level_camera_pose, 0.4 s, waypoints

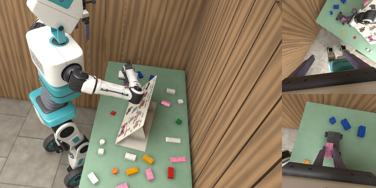R 52 1380 1359, 3 92 40, 100 0 -7, 30. L -264 987 1386, 0 100 0, 60 0 -80, 128. Base. Camera 2182, 8 74 67, 99 -11 0
R513845590503592540600500493030 L434747596500600500560500420128 B500500500

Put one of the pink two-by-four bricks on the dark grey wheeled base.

R513846590502592540600501494000
